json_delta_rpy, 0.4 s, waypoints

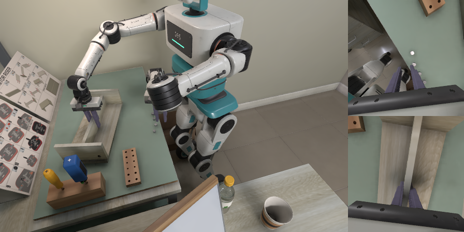R 579 -124 811, 0 0 -100, 89 -46 0, 16. L 273 25 826, 0 0 -100, 81 -59 0, 30. Base. Camera 541 703 1534, -33 -65 -69, -88 48 -4

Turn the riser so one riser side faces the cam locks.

{"right": {"position": {"x": -5.9, "y": -12.5, "z": 38.6}, "rotation": {"roll": 0.3, "pitch": -0.3, "yaw": 10.0}, "grip": 0.00}, "left": {"position": {"x": -1.1, "y": -0.3, "z": 0.3}, "rotation": {"roll": 0.0, "pitch": -0.1, "yaw": 0.0}}, "base": {"forward": -0.2, "left": 0.0, "turn_left": 0.0}}
